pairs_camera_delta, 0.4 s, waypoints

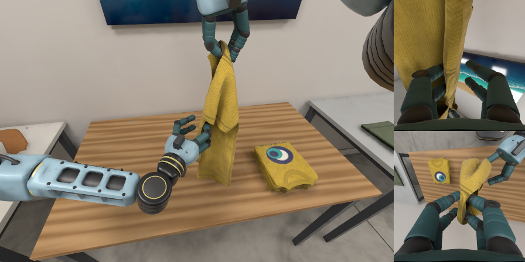R 66 -169 369, 25 63 73, -95 29 7, 0, tips 18 -3 132, 19 11 132, -19 6 132, -19 -8 133. L 3 -16 490, 41 -64 65, -91 -27 30, 21, tips 19 19 131, 19 -19 131, -19 -18 131, -19 19 131. Base. Head -3 42. Camera 684, 0 -74 -67

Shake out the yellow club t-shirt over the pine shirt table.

R: position x=-1 y=+0 z=-1 rotation rx=+0.1 ry=-0.1 rz=-0.4 thumb thumb_x=+1 thumb_y=+28 thumb_z=-20 index index_x=+0 index_y=-41 index_z=-31 middle middle_x=+0 middle_y=-39 middle_z=-31 ring ring_x=+0 ring_y=+40 ring_z=-32 | L: position x=+0 y=+0 z=+0 rotation rx=+0.0 ry=+0.5 rz=+0.5 grip=-14 thumb thumb_x=+0 thumb_y=-7 thumb_z=+0 index index_x=+0 index_y=+9 index_z=+0 middle middle_x=+0 middle_y=+7 middle_z=+0 ring ring_x=+0 ring_y=-7 ring_z=+0 | head pan=+0.3 tilt=-0.5
